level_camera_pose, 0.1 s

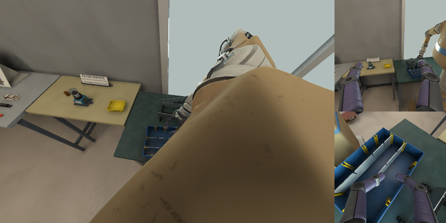R 12 620 284, -52 79 -33, -55 -1 84, 24, tips 0 -20 146, 0 20 147. L -469 205 -197, 22 7 97, 97 3 -22, 126, tips 0 75 146, 0 -74 147. Base. Head -58 56. Camera 709, 0 83 56, 100 0 0
R503655321448579467445499584024t500500500i500500500 L383551201522507597597503478126t500500500i500500500 B500500500 E500500

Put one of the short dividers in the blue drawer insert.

R503655323454579459432499574024i500501499 E501500
